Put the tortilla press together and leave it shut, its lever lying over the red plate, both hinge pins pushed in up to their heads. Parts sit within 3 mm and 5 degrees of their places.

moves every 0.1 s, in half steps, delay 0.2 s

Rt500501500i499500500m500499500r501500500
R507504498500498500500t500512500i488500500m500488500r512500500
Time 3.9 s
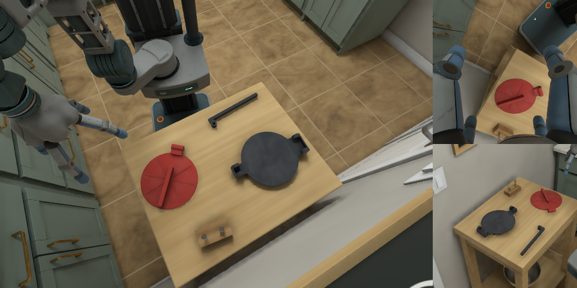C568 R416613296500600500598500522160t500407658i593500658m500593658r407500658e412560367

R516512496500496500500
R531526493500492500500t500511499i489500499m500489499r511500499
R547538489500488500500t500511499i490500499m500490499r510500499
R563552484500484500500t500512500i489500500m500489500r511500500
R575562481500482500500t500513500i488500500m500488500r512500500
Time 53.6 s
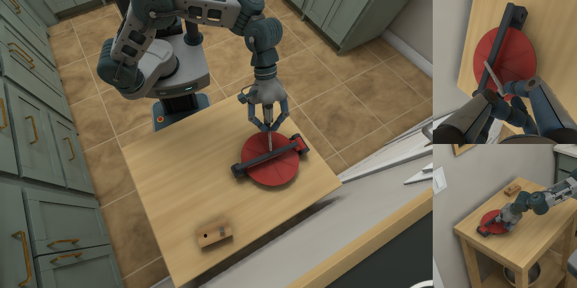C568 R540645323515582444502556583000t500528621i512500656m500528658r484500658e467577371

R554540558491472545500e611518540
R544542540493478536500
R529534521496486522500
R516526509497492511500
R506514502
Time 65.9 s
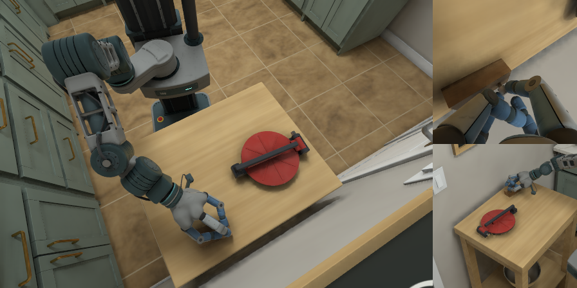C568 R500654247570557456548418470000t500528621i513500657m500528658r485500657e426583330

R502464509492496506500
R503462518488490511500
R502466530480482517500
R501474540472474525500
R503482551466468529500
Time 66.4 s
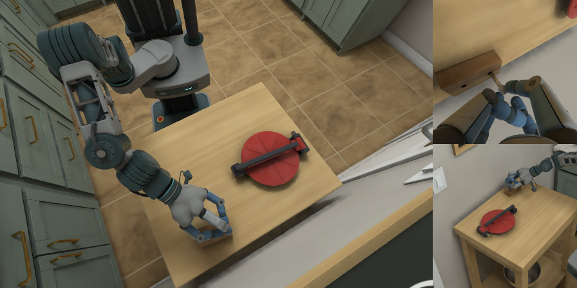C568 R500646249569557456552418476000t500528621i514500657m500528658r485500657e425579334

R506490556463466533500
R504496557461464534500
R503498559460462536500
R504500557462462537500
R506500558464462535500
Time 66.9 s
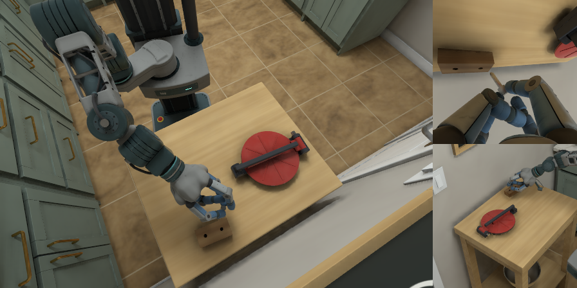C568 R501642262566562456573434517000t500528621i514500657m500528658r485500657e424572345

R506502558464460535500
R506502558464458535500
R506502558465458533500
R504502557467460534500
R504504557467458534500
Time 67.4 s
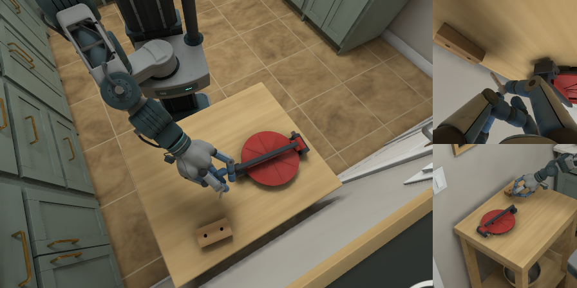C568 R502643278560568457573477565000t500528621i514500657m500528658r485500657e422567357

R506506558467458534500
R504508556467456534500
R504506556467456534500
R506510556469456534500
R507514554471456535500
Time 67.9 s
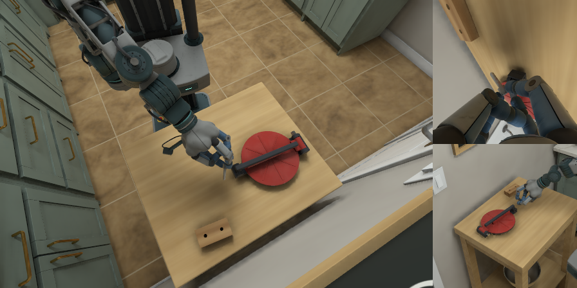C568 R503644292555572458547515587000t500528621i514500657m500528658r485500657e421564364

R508524548471456533500
R509534540474458530500e512506510
R508544530480466523500
R507544519485476516500
R507538506491486510500
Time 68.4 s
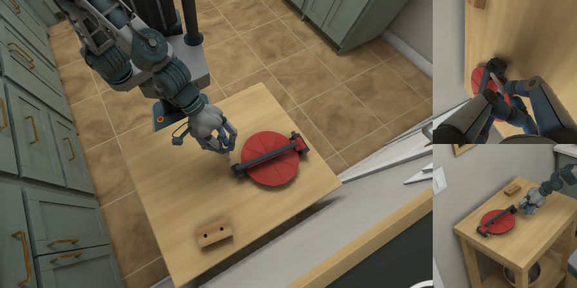C568 R505649305550577459501546589000t500528621i514500657m500528658r485500657e422563369

R504528499496494505500
R502514499499498502500
R500506500
hold
hold
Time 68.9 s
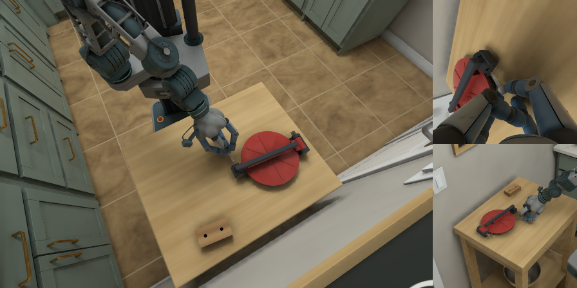C568 R506658307548578459486552584000t500528621i514500657m500528658r485500657e427565367

hold
R502500499498500499500
R503498497496500499500
R504498493496502499500
R505498491497502497500
R505500491
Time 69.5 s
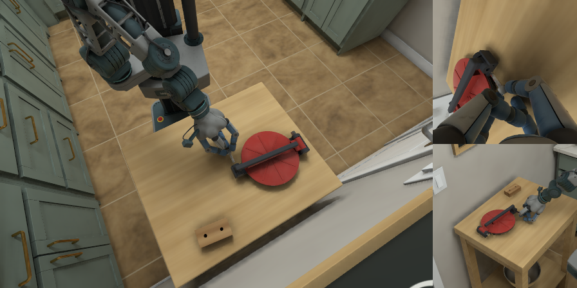C568 R506658307548577459486553583000t500528621i514500657m500528658r485500657e427565367

R503500490
R505500489
R505500489
R505500489
R503500489
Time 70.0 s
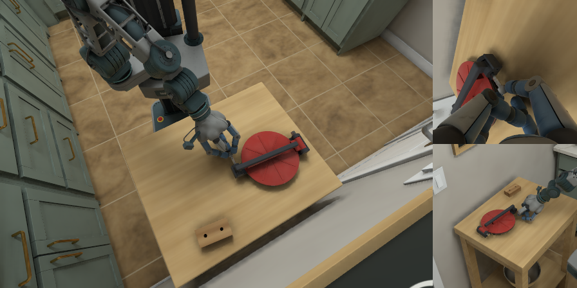C568 R507658304549576457487555583000t500528621i514500657m500528658r485500657e428565366

R503500489
R505500491
R505498491
R505500491
R505500489
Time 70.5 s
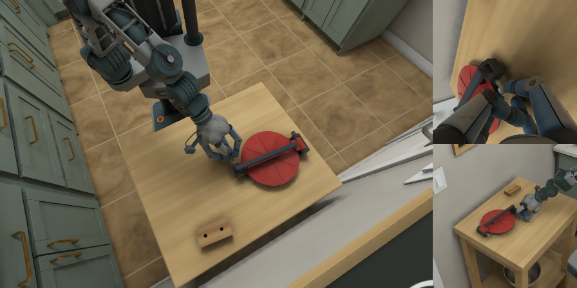C568 R509658301548576457487555583000t500528621i514500657m500528658r485500657e430566364

R505500489
R503498489
R503498490
R505500491
R505500491
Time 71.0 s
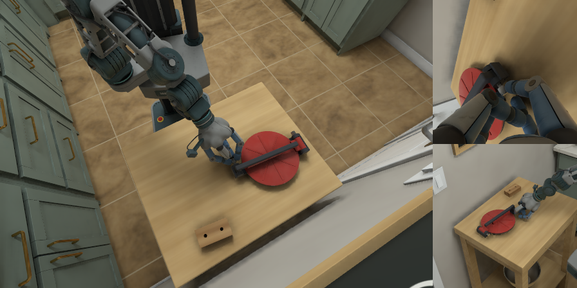C568 R510658299548576457487555583000t500528621i514500657m500528658r485500657e431567362

R502500492
hold
hold
Ri507500500r493500500
hold
hold
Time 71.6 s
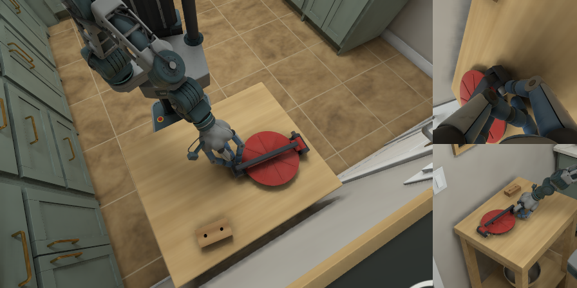C568 R510658297548576457487555583000t500528621i514500657m500528658r485500657e432567361

Ri507500499r493500499
Ri507500499r492500500
Ri507500499r494500500
Ri508500502r497500501
Ri505500502
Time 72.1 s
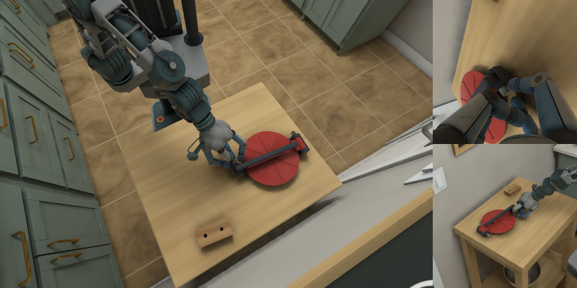C568 R510658297548576457487555583000t500528621i523500655m500528658r474500657e432567361

hold
hold
R498496506
R494490513
R488472526
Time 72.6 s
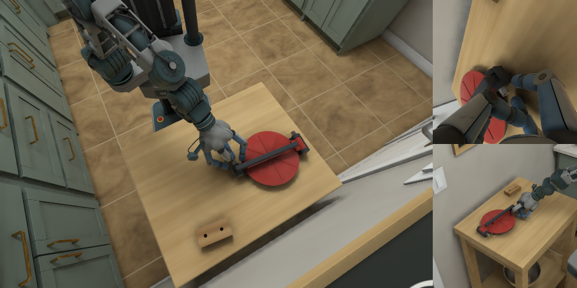C568 R510658297549576457487555583000t500528621i529500657m500528658r472500657e432567361

R485452535
R484430541
R481418542
R482414538
R488418534
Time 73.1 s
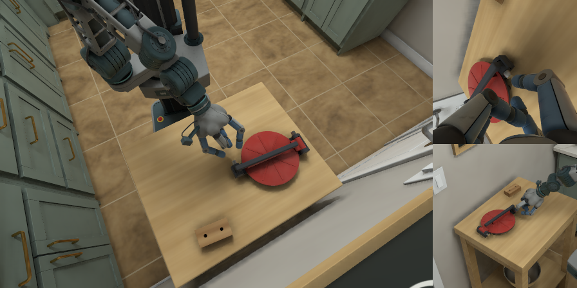C568 R507646305549576457487555582000t500528621i529500657m500528658r472500657e424563368

R494436521
R497456511
R499478504
hold
hold
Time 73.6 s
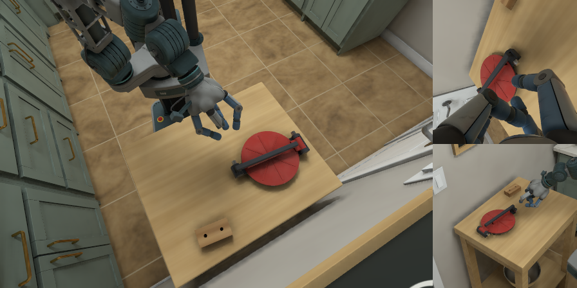C568 R504629311549576457487555583000t500528621i529500657m500528658r472500657e414560375

hold
hold
hold
hold
hold
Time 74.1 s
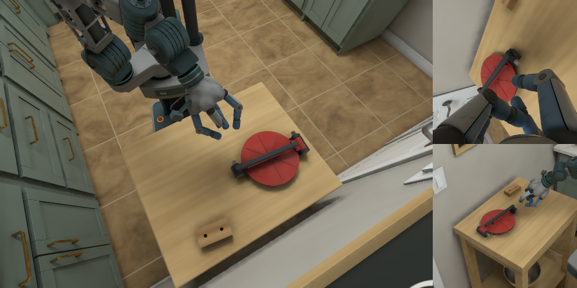C568 R505629311548576457487555583000t500528621i529500657m500528658r472500657e414560375

hold
hold
hold
hold
hold
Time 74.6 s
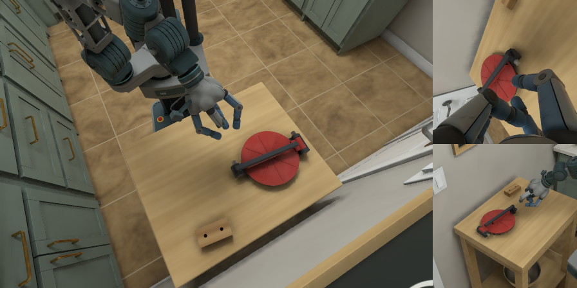C568 R505629311549576457487555583000t500528621i529500657m500528658r472500657e414560375

done
